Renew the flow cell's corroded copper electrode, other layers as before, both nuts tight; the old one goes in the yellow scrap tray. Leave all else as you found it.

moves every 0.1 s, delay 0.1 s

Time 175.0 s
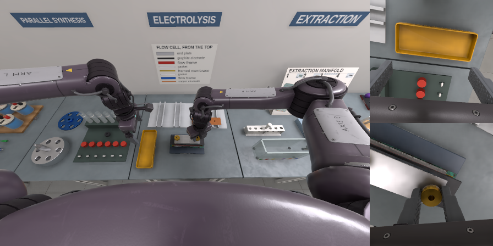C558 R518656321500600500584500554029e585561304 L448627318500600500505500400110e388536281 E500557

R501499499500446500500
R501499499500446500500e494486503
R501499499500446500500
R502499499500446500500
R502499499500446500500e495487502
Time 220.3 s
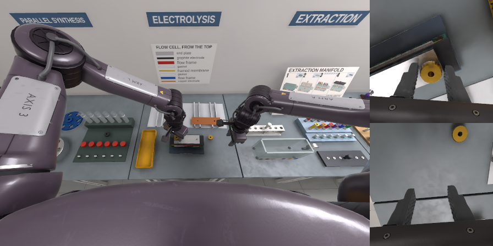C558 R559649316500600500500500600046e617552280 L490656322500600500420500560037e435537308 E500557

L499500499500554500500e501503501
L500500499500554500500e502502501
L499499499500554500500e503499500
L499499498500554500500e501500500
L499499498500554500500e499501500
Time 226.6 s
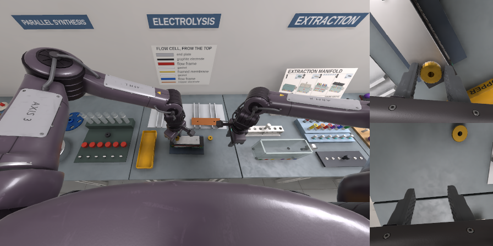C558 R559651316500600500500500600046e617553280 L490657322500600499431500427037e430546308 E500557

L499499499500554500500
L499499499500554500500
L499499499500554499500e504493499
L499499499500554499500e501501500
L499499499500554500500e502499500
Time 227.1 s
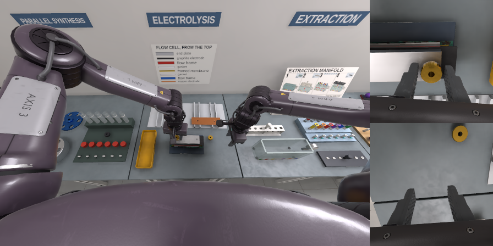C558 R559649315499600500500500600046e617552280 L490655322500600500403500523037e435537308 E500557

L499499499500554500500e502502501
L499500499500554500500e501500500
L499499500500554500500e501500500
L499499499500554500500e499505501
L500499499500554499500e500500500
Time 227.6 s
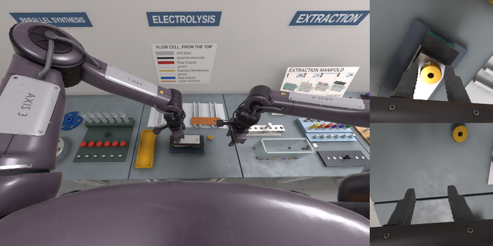C558 R559649315500600500500500600046e617552280 L490655322499600500470500595037e435536308 E500557

L499500498500554499500e502500500
L499500499500550500500e502499500
L499499500500531500500
hold
hold
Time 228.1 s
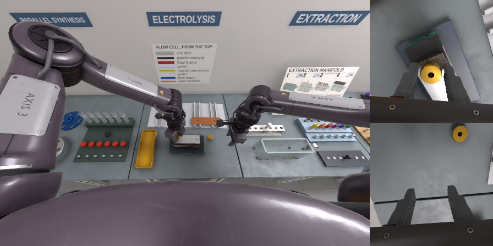C558 R559649315500600500500500600046e617552280 L490655322500600500555500584037e436536308 E500557

L498500498500500500500
hold
L499500499500500500463
hold
hold
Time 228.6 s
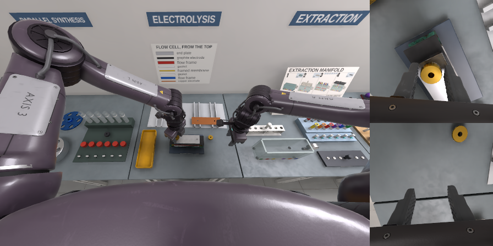C558 R559649316500600500500500600046e617552280 L490655322500600500556500583037e436535308 E500557

hold
hold
L499499499
L499499499501496500500
L499499499501477500500
L499500498500456500500
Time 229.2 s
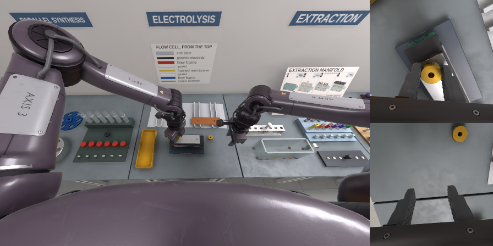C558 R559649315500600500500500600046e617552280 L490655322500600500554500584029e436536308 E500557

L499500498500447500500
L499500499501446500500
L499500499501447500500
L499500499501446500500
L499500499501446500500
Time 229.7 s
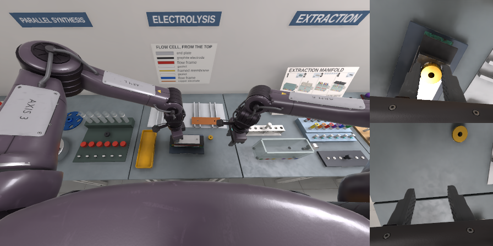C558 R559649315500600500500500600046e617552280 L490655322500600500464500593029e430544308 E500557

L499500499500446500500
L499500499500446500500
L499500499501446500500e496512499
L499500499500446500500
L499500500500446500500
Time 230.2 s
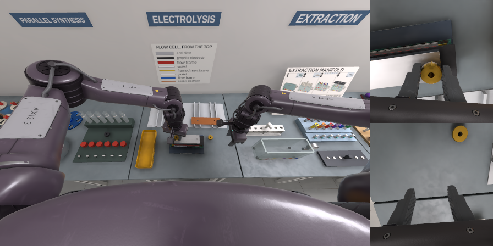C558 R559649316500600500500500600046e617552280 L490655322500600500401500516029e425553308 E500557

L498499500500446500500
L498499499500446500500
L498499499500446501500e501502500
L498499499500445501500e504500501
L498499499500446500500e503498501
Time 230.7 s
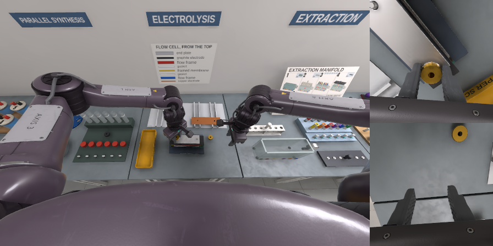C558 R559649316500600500500500600046e617552280 L490655321500600500436500423029e423559307 E500557

L498499499500446500500e503499501
L498499499500446500500e501502500
L498499499500446500500e501501500
L498499499500446500500e503499501
L498499498500446500500e502498501
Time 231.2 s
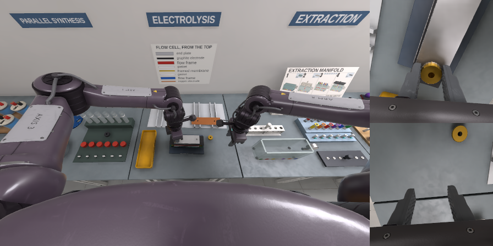C558 R559649315500600500500500600046e617552280 L490656322500600500534500406029e423560306 E500557

L498499498499446500500
L498499498499450500500e500508499
L498499498500469500500
L498499498500489500500
hold
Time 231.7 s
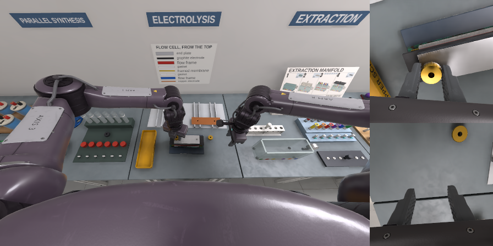C558 R559649315500600500500500600046e617552280 L490655322500600500594500467029e423561306 E500557

hold
L498500498500501500510
L498500498500501500508
hold
hold
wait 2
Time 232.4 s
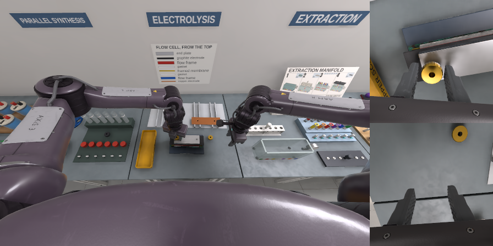C558 R559649315500600500500500600046e617552280 L490655322500600500595500468037e422561306 E500557

L500499499500504500500
L500499499500523500500
L500499499500544500500
L500499499500553500500e505486503
L499499499500554500500
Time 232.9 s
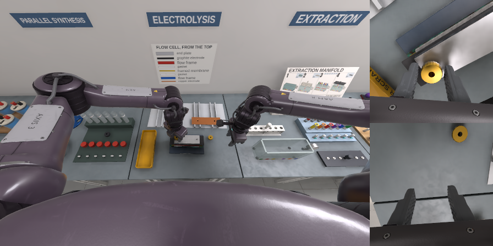C558 R559649315500600500500500600046e617552280 L490655322500600500571500430037e423560307 E500557

L499499499500554500500
L499499499500554500500e506487502
L499499499500554500500
L499499499500554500500e507485502
L499500498500553500500
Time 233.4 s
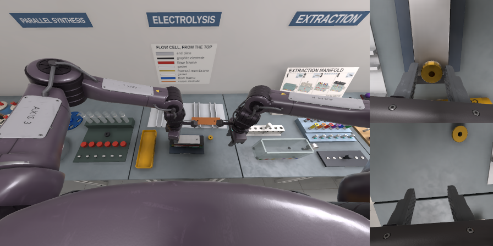C558 R559649316500600500500500600046e617552280 L490655322500600500476500403037e426552308 E500557

L499499499500554500500e507485501
L499499499500554500500
L499499499500554500500e511485501
L499499499500554500500
L499500499500554500500e511484500
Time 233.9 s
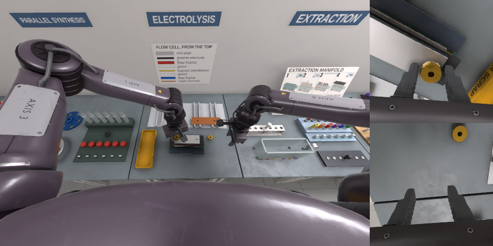C558 R559649316499600500500500600046e617552280 L490655322500600500402500481037e432542308 E500557

L499500498500554500500
L499499499500554500500e508489499
L499499499500554499500e504494499
L498499499499554500500e500499500
L499499499500554500500e501501501
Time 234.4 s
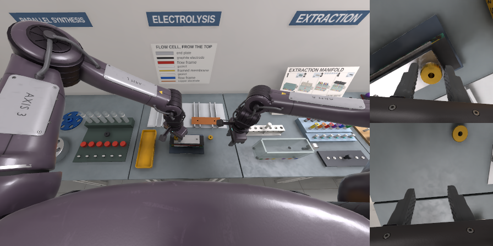C558 R559649316500600500500500600046e617552280 L490655322500600500427500568037e435536308 E500557

L499500499500554500500e501502501
L499500499500554500500e499505501
L500499499500554500500e500501500
L499499499500554500500e501499500
L499499499500550500500e501499500
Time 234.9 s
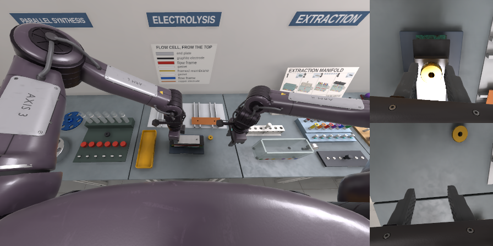C558 R559649315500600500500500600046e617552280 L490655322500600500521500598037e435537308 E500557

L499499499500531499500
hold
L499499499500501500500
L499500499
L499500499500500500463
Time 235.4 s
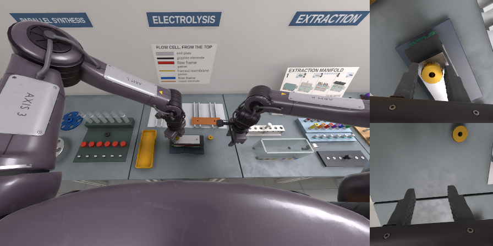C558 R559649315500600500500500600046e617552280 L490655322500600500556500583037e435536308 E500557

hold
hold
hold
hold
hold
L499499499500496500500
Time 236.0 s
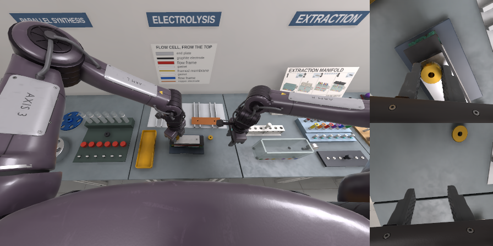C558 R559649315500600500500500600046e617552280 L490655322500600500556500583029e435536308 E500557

L499499499500477500500
L499499499500456500500
L499499499500448500500
L499499499500446500500
L499499499500446500500
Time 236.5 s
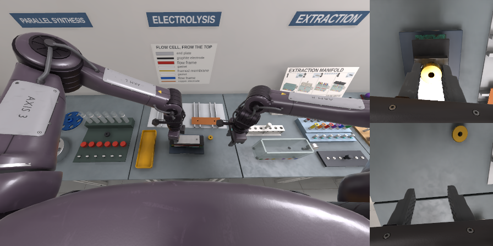C558 R559649315500600500500500600046e617552280 L490655322500600500504500600029e431541308 E500557

L499499499500446500500
L499499499500446500500
L499499499500446500500
L499499499500446500500e497513500
L499499499500446500500
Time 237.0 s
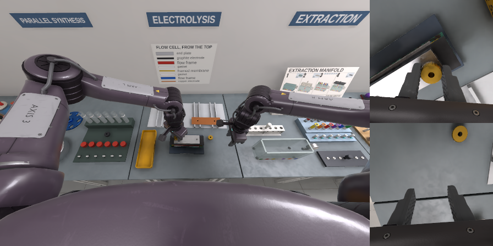C558 R559649315500600500500500600046e617552280 L490655322500600500416500555029e426551308 E500557

L499499499500446500500
L499499499500445500500
L499499499500446500500
L499499499500446500500e499509499
L499499499500446500500e500501500
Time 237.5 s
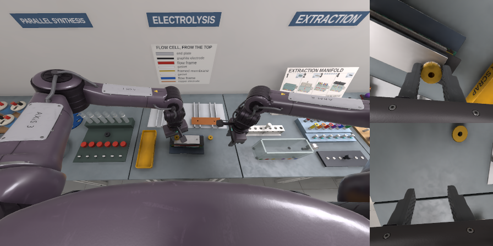C558 R559649315500600500500500600046e617552280 L490655322500600500410500456029e423559307 E500557

L498499499500446500500e500501500
L498499499500446500500e500500500
L498499499500446500500e503500501
L498499499500446500500e501502500
L498499499500446500500e500500500
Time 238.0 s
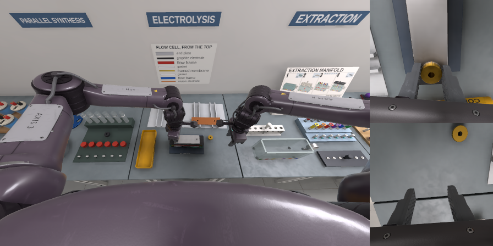C558 R559649316500600500500500600046e617552280 L490655322500600500493500400029e423559307 E500557

L498499499500446500500e503498501
L498499499500446500500e503498501
L498499499500446500500
L498499499500449500500e499507499
L499498499500469500500
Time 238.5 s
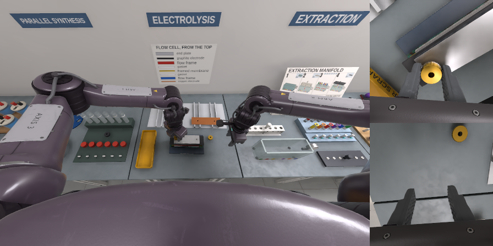C558 R559649316500600500500500600046e617552280 L490655322500600500582500443029e423560307 E500557

L499496499500490500500
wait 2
L499499499500500500500
hold
L499498499
L498491499500502500500e500491501
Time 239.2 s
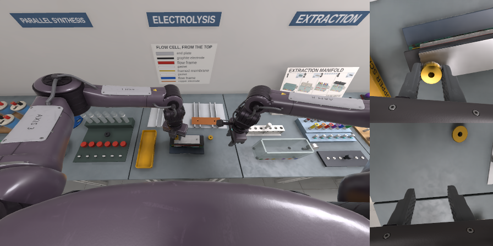C558 R559649315500600500500500600046e617552280 L490654322500600500595500468029e423560306 E500557

L496485500500505500500e501482502
L492487502500511500500e496481500
L487493504500520500500
L481497507500529500500
L476498509500536500500
